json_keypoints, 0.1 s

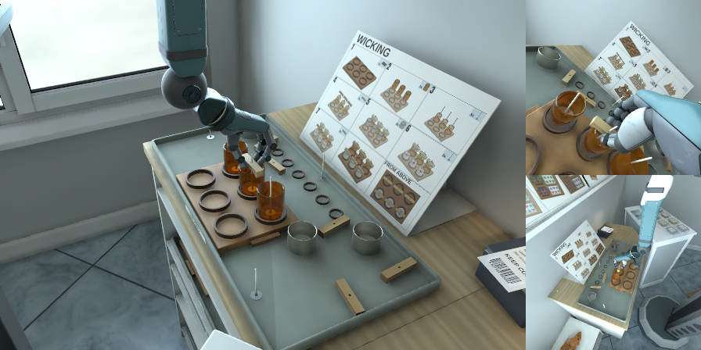R 503 181 102, 6 4 -100, 94 33 7, 17, tips 15 32 124, 21 63 125, 4 64 125. Camera 426 -598 627, 11 81 -58, 99 -13 0
{"arm": {"points": [496.3, 176.8, 221.9, 486.0, 175.4, 100.9, 520.9, 187.5, 103.5], "thumb": [14.8, 31.5, 124.3], "index": [21.4, 63.2, 124.7], "middle": [4.3, 63.9, 124.9]}}

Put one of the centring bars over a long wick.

{"arm": {"points": [496.3, 177.1, 222.3, 484.4, 174.9, 101.2, 522.6, 188.1, 104.0], "thumb": [14.8, 29.4, 124.4], "index": [21.4, 63.7, 124.7], "middle": [4.3, 64.4, 124.8]}}
